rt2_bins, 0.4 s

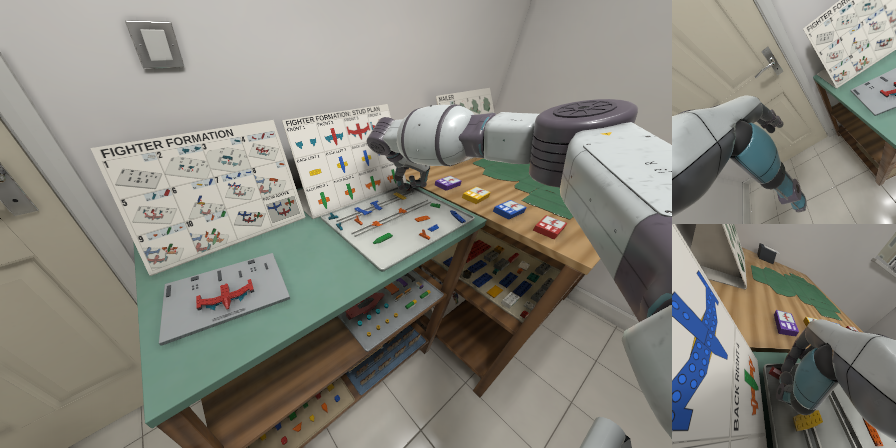R 789 -732 12, 9 -13 -99, -49 -87 7, 0, tips 24 48 133, 27 67 135, 9 54 90. L 541 345 244, 0 0 -100, -100 0 0, 119, tips 22 14 152, 30 -130 154, 6 -130 154. Base. Head -34 36. Camera 250 -49 449, 68 -45 -58, -55 -83 0

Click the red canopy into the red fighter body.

0 128 128 136 128 128 128 254 128 128 128 128 128 128 128 128 124 128 128 128 128 128 128 0 128 128 128 128 128 128 128 128 128 128 128 128 128 128
